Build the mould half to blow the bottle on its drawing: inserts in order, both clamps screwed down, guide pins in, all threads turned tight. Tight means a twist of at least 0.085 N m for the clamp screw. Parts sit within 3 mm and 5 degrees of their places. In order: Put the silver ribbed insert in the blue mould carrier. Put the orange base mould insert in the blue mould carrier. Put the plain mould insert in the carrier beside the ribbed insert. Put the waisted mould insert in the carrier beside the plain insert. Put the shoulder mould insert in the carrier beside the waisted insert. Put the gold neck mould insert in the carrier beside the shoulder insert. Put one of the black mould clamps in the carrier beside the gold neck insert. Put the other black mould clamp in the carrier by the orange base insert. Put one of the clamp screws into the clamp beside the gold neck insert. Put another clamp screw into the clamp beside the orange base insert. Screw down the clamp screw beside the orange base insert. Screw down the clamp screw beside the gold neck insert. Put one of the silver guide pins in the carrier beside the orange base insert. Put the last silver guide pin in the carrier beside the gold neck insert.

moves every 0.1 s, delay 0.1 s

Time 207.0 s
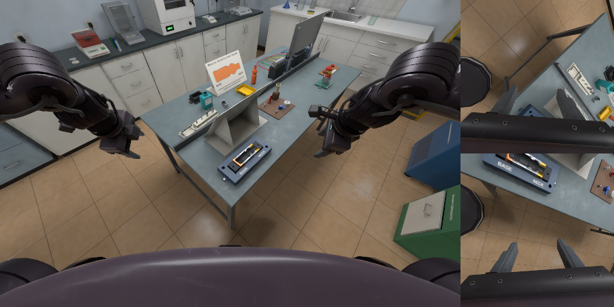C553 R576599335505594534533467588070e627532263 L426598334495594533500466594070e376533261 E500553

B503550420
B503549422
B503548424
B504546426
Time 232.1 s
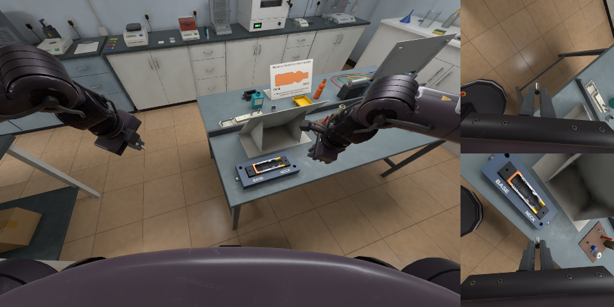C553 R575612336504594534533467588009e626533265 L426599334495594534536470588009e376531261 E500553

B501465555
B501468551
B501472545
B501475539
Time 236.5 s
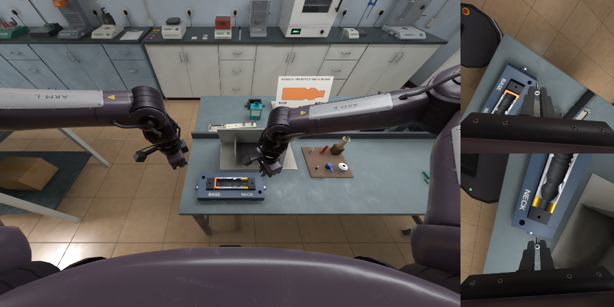C553 R533646332501600503450498587009e589536304 L459629333498599513442488581009e399532293 E500553

R483518497497490501500 L534539497494471496500e532523529
R491510498498495500500 L533539497495472496500e531525524
L529535497496475497500
R500500498500499500500 L523528498496480498500
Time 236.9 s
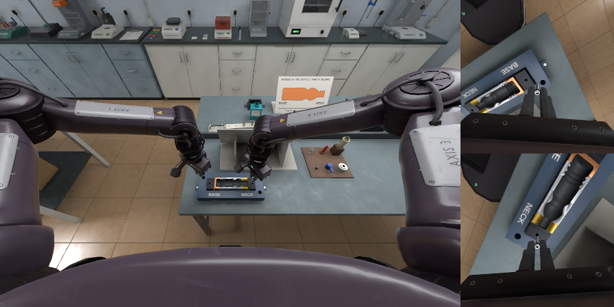C553 R527652331500600499441501581009e583540307 L473646332499600503414498550009e412543304 E500553

L515518498497487499500
L508510498499493500500
L503504499500497500500
hold
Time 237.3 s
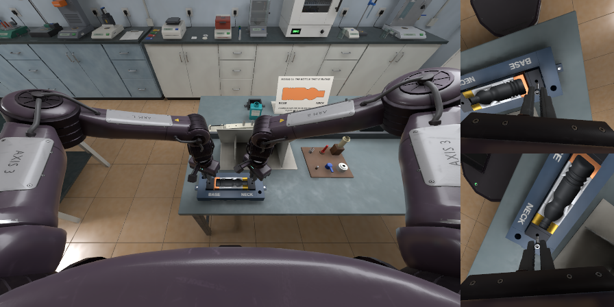C553 R527652331500600500441500581009e583539307 L477652331500600500408500538009e417548306 E500553

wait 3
R500500499
R499500499
L500499499
hold
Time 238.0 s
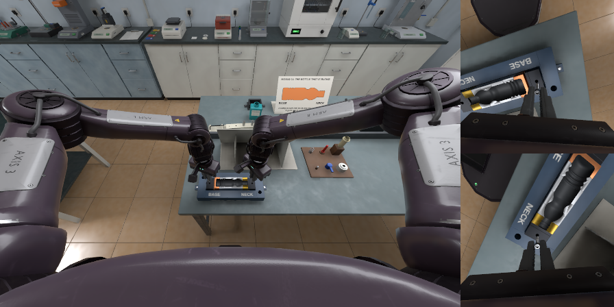C553 R527652331500600500441500581009e583540308 L477652332500600500408500538009e417548306 E500553

hold
R501502499 L500502499
R501505499 L501505499
R501507500 L501507499
R502509500 L501509499
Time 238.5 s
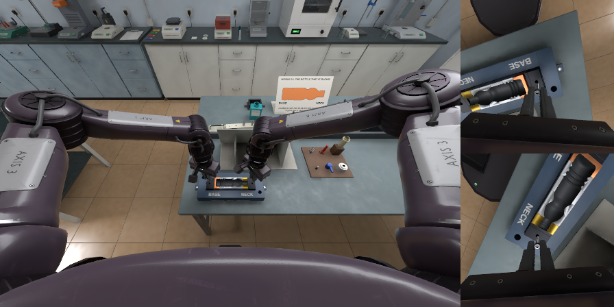C553 R527654331500600500441500581009e583541308 L477654332500600500408500538009e418549307 E500553

R501508499 L501508498
R500506499 L500506499
R500503499 L499503499
R500502499 L500502499
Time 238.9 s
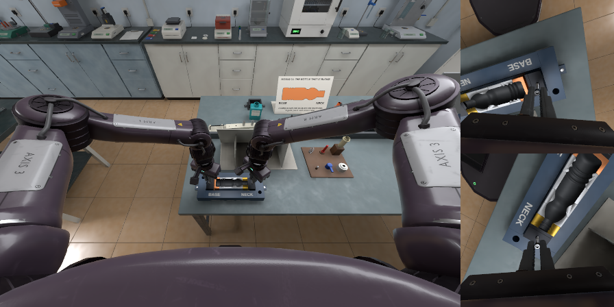C553 R528657332500600500441501581009e582543308 L478657332500600500408500538009e418551307 E500553

hold
hold
hold
R500501499501495500500 L499502498501494500500
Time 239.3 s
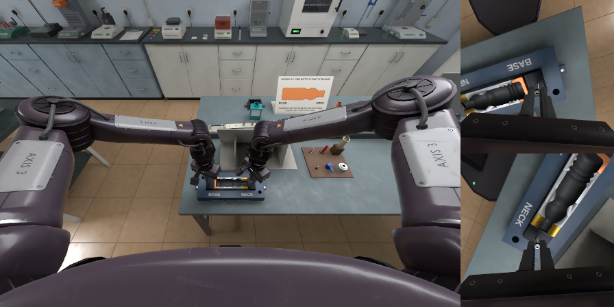C553 R528658332500600500441500581009e582543308 L478658332500600500408500538009e418551307 E500553

R500504499501488500500 L499505498501487500500
R500508498500480500500 L500508499500480499500e501507500
R500510499500476500500 L500509500500477499500
R500510499500481500500 L500510499500481500500
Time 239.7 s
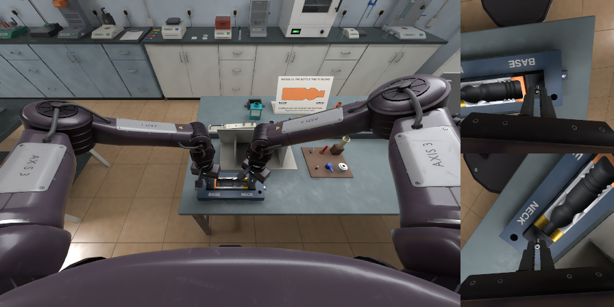C553 R528661332500600500421500561009e580543309 L478661332500600501401500511009e418555307 E500553

R500509499500488500500 L500509499500487500500
R500506499500494500500 L501506499500494500500
R500503499 L500502499
R500501499 L501501499
